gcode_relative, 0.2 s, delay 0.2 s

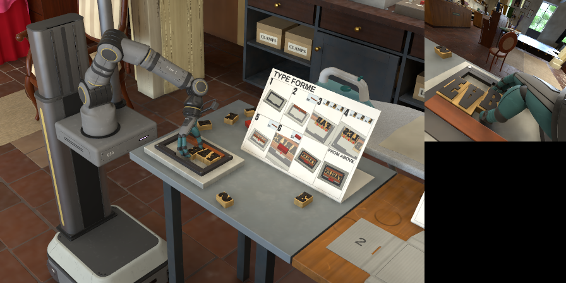R 488 86 41, 41 0 -91, 1 -100 0, 46, tips 13 8 105, 18 67 105, 4 67 105. Base. Camera 1615 -942 1044, -60 59 -53, 70 71 0

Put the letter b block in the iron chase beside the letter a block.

G91 G1 X0.6 Y-0.3 Z2.6 A4.0 B1.5 C-0.2 S52.4
M100 (thumb) -0.1 -2.4 0.0
M100 (index) 0.1 2.4 0.0
M100 (middle) 0.0 1.9 0.1
